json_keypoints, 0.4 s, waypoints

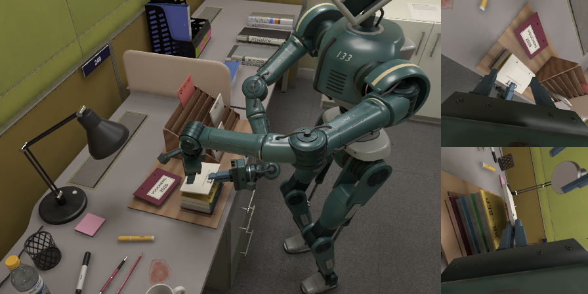R 518 26 113, 97 -22 -12, 11 -6 99, 5. L 606 76 229, 8 -34 -94, -3 -94 33, 70. Base. Camera 703 883 1047, -18 -72 -67, -96 26 -2
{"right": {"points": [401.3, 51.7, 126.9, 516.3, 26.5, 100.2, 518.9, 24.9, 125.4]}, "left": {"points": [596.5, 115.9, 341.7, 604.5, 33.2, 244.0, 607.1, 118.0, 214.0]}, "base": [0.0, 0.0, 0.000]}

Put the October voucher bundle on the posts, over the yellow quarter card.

{"right": {"points": [402.4, 51.1, 115.4, 514.9, 27.2, 75.7, 520.9, 23.6, 115.4]}, "left": {"points": [596.0, 116.2, 342.3, 604.0, 33.5, 244.7, 606.6, 118.3, 214.6]}, "base": [-0.1, 0.2, 0.000]}
